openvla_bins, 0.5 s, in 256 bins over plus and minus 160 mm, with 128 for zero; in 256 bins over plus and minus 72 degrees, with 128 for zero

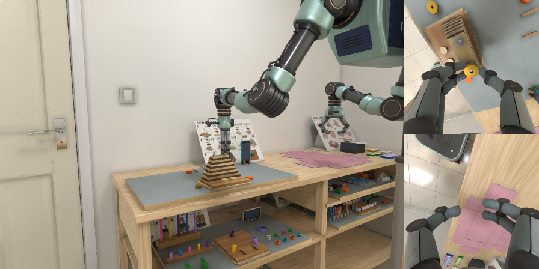R 686 0 1234, 2 99 10, -76 -5 64, 35, tips 0 -26 130, 12 26 131, -12 25 131. L 98 66 1042, 1 100 10, -5 -10 99, 21, tips 0 21 146, 12 -18 146, -12 -17 147. Base. Camera 326, -2 -99 -10

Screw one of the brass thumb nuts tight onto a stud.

128 128 128 128 128 128 70 128 128 128 128 128 128 128 128 128 128 128 128 130 208 136 7 128 121 126 128 133 126 128 133 126 128 128 128
